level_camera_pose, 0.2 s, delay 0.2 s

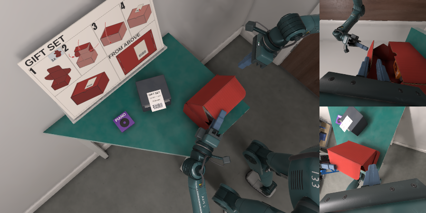R 280 835 443, -42 90 -9, 22 20 95, 0. L 203 888 276, 48 -7 87, -15 98 16, 22. Base. Camera 1045, -1 94 33, 100 1 0
R570709361458590491522520595000 L551722319548493587485598516022 B500500500

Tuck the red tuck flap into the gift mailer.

R560713354458590491522520596001 L551729318549507587516597483060
